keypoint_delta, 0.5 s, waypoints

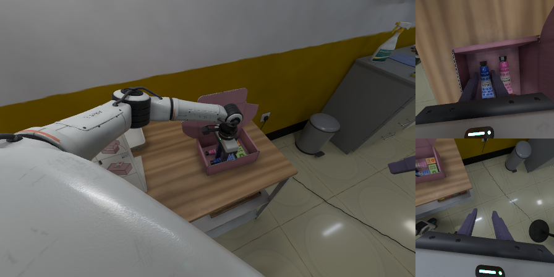R 452 309 184, 13 94 32, 99 -10 -10, 44. L 54 604 401, -10 99 -4, -32 0 95, 36. Base. Head 32 49. Camera 1362, 0 75 66, 100 0 0

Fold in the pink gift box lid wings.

R500500500 L506379491506500503497499501 B500500500 E500500
